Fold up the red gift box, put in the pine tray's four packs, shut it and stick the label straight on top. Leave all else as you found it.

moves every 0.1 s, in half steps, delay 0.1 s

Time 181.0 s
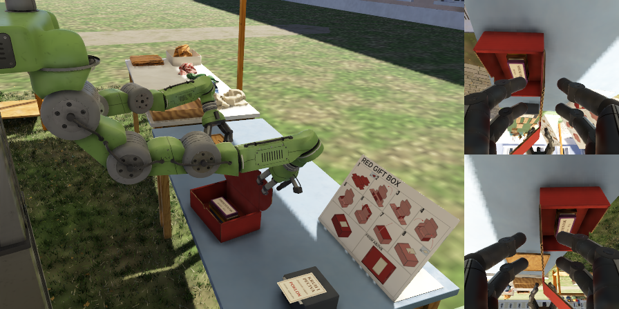C527 R540661512472582550414501449035t518474646i518526647m482526647r482474646e484606455 L497661584531582451586499552036t518526646i518474647m482474646r482526647e419606563

R489518512t500505500i500495500m500494500r500504500 L504516488501500497500t500495500i500505500m500504500r500495500
Rt500505500i500495500m500494500r500504500 L498504494t500495500i500505500m500504500r500495500
Rt500505500i500495500m500494500r500504500 Li500505500m500504500r500495500
R497498497t500505500i500495500m500494500r500504500 Lt500495500i500505500m500504500r500495500
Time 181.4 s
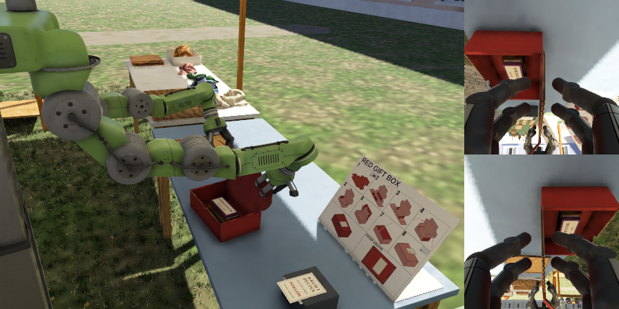C527 R539666515472582550414503448022t518481646i518519647m482519647r482479646e483609457 L498666581532582452586497552023t518519646i518480647m482479646r482520647e419609561

Rt500505500i500495500m500494500r500504500 L497496499t500495500i500505500m500504500r500495500
Rt500505500i500495500m500494500r500504500 Li500505500m500504500r500495500
Rt500505500i500495500m500494500r500504500 Lt500495500i500505500m500504500r500495500
Rt500505500i500495500m500494500r500504500 Lt500496500i500505500m500504500r500495500
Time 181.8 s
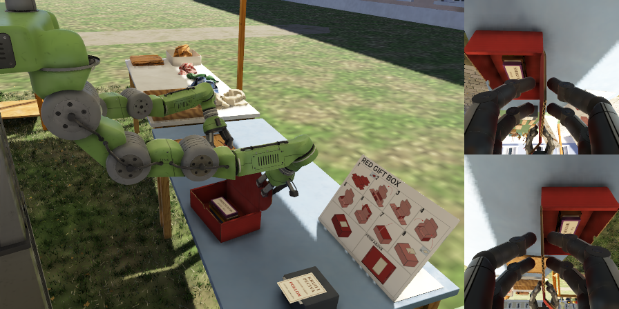C527 R538666514472582550414503448011t518487646i518514647m482512647r482484646e483609457 L498666581532582452585497552011t518513646i518486647m482483646r482514647e419609561

Rt500505500i500495500m500494499r500504500 Lt500496500i500505500m500504500r500495500
R495498498502504499500t500505500i500495500m500499499r500504500e497516499 L495498498500494500500t500495500i500505500m500504500r500495500e503496503
R490498495502516499500t500499500i500495500r500504500e477534489 L491500493500480500500t500495500i500505500m500504500r500497500
R482500492500532500500i500499499r500504500 L483500487500464500500t499500500i500505500m500504501r500501500e455550463
